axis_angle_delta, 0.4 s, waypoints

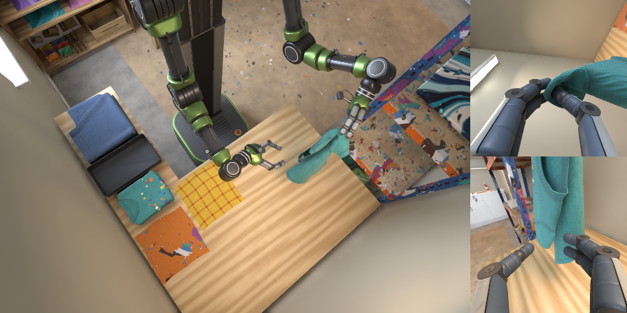R 565 -24 274, 49 83 -27, 86 -51 0, 45, tips 0 -32 145, 12 31 147, -12 31 146. L 660 101 559, 43 -90 2, 0 -2 -100, 0, tips 0 8 145, 12 -3 148, -12 -1 147. Base. Camera 709 -445 1399, -20 22 -95, 57 82 7

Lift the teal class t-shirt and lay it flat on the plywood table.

right position: 1.2 1.4 -0.6; rotation: 0.00 0.07 1.00 1.1; gripper: 3.8; thumb: 0.0 0.2 0.0; index: 0.0 -0.3 0.0; middle: 0.0 -0.3 0.0
left position: 0.0 0.0 0.0; thumb: 0.0 -2.7 -1.6; index: 0.0 2.4 -1.3; middle: 0.0 2.0 -1.1
base: 0.0 0.0 0.0
